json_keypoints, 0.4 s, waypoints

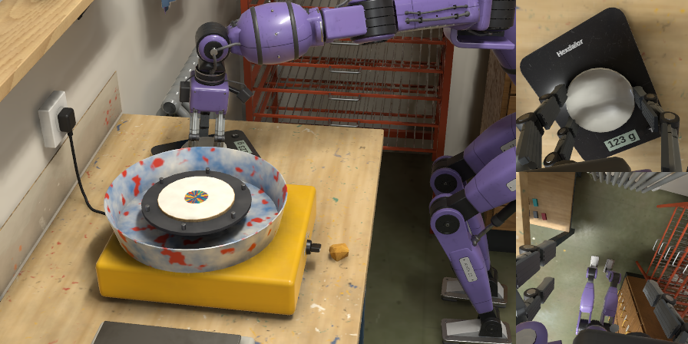R 555 97 1141, 0 0 -100, 0 -100 0, 128. L 689 572 919, 13 4 -99, 26 -97 0, 92. Camera 240 2146 1888, 17 -82 -54, -98 -18 -3
{"right": {"points": [554.8, 96.7, 1261.3, 554.9, 170.7, 1141.3, 555.0, 22.8, 1141.2]}, "left": {"points": [672.8, 567.4, 1037.4, 703.5, 517.6, 918.5, 674.2, 625.8, 918.5]}}

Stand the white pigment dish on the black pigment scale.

{"left": {"points": [672.9, 567.6, 1037.3, 705.6, 509.8, 918.5, 672.1, 633.7, 918.3]}}
